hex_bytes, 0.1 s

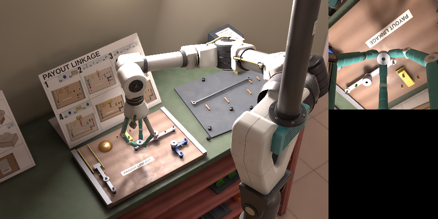R -141 1292 1170, 1 100 0, -83 1 56, 19, tips 0 -16 199, 14 8 199, -13 8 199. Base. Camera 1395, -3 70 72, 100 4 0

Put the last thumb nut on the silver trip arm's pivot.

93E88C8057FC7FF72BF9B800800800800800800800800800800800800
